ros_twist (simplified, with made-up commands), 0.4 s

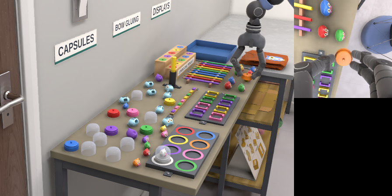R 549 -116 884, 0 1 -100, -97 26 0, 36, tips 0 -30 177, 15 29 178, -15 29 178. Base. Camera 1039 1614 1452, -4 -93 -37, -100 2 5

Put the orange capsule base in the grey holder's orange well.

twist: {linear: {x: -0.001, y: 0.000, z: 0.000}, angular: {x: -0.01, y: 0.01, z: 0.00}}
gripper: {position: 0.021}
thumb: {thumb_x: 0.000, thumb_y: 0.000, thumb_z: 0.000}
index: {index_x: 0.000, index_y: 0.000, index_z: 0.000}
middle: {middle_x: 0.000, middle_y: 0.000, middle_z: 0.000}
cmd_vel: {linear: {x: 0.074, y: 0.049}, angular: {z: 0.001}}
